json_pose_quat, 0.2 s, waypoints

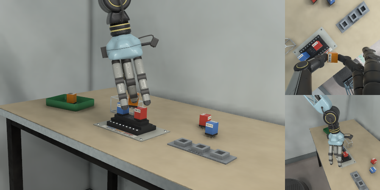R 636 -69 137, 15 -16 -98, -64 -77 3, 23, tips 0 -24 175, 30 100 175, 0 22 177, -30 94 176. Camera -40 -765 347, 70 68 -21, 70 -71 4
{"arm": {"position": [0.636, -0.069, 0.137], "rotation": [0.050, 0.935, -0.339, 0.098], "gripper": 0.023, "thumb": [0.000, -0.024, 0.175], "index": [0.030, 0.100, 0.175], "middle": [0.000, 0.022, 0.177], "ring": [-0.030, 0.094, 0.176]}}

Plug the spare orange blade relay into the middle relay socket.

{"arm": {"position": [0.654, -0.049, 0.140], "rotation": [0.069, 0.888, -0.444, 0.098], "gripper": 0.008, "thumb": [0.000, 0.004, 0.162], "index": [0.030, 0.099, 0.175], "middle": [0.000, -0.020, 0.155]}}
